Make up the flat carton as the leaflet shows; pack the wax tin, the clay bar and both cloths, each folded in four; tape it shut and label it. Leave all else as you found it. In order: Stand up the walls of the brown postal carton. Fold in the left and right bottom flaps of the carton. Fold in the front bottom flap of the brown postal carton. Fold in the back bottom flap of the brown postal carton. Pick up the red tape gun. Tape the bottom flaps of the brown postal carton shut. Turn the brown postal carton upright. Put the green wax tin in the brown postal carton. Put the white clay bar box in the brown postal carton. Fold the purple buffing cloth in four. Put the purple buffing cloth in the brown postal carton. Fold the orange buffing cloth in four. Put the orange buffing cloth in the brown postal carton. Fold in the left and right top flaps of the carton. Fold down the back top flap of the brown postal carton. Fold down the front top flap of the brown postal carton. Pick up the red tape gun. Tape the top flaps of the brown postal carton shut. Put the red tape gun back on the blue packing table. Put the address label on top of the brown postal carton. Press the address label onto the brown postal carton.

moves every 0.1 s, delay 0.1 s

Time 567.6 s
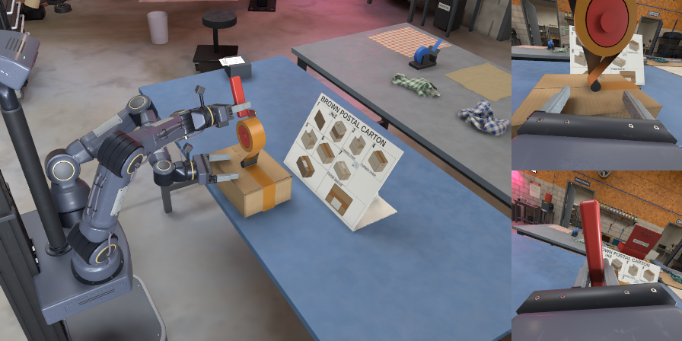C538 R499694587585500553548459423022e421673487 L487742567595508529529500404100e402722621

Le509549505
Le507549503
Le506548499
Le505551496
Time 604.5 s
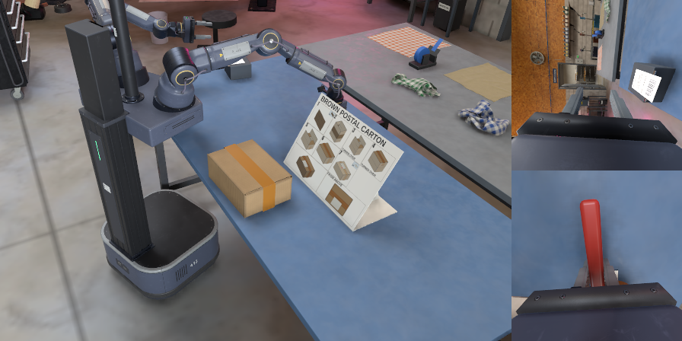C538 R584771669500600500579500562022e515676671 L452710787595514529487599496050e326672784

hold
hold
hold
hold
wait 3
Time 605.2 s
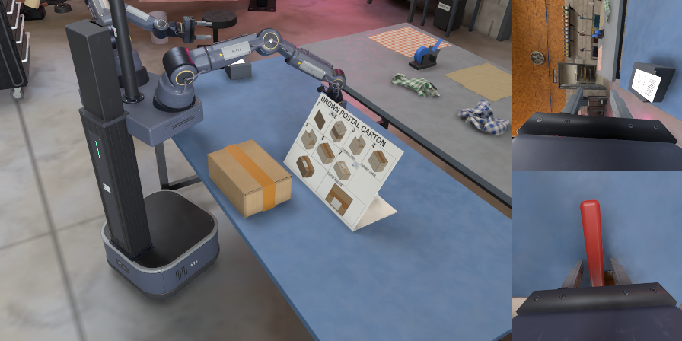C538 R584771669500600500579500562050e515675671 L452710787595514529487599496050e326672784

hold
R498490500
R498482500
R499476500
R499477499
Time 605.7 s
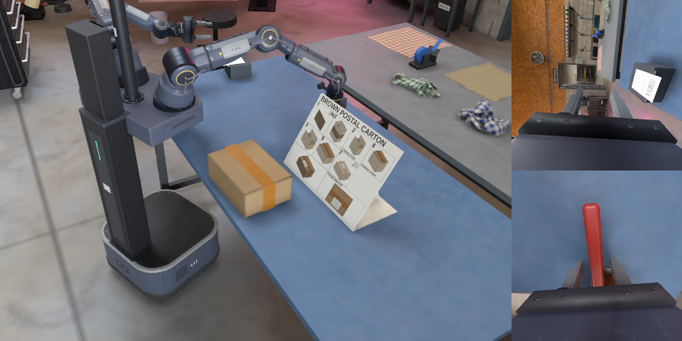C538 R584767669500600500579500562050e514673671 L452710787595514529487599496050e326672784

R498475501
R495473503
R491470507
R487467510500500500497
